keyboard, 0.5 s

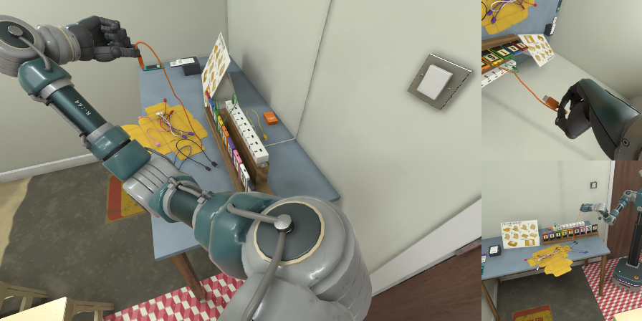R -232 202 539, 91 20 36, -39 9 92, 0, tips 18 39 106, 19 51 108, 7 45 63, -10 43 56, -22 41 51. Base. Head -64 47. Camera 1514, 0 73 68, 100 0 0

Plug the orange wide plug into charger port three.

> r6 s1 q1 thumb -2 -13 10 index -3 11 10 middle 0 0 -2 ring 0 1 -2 little 0 1 -1
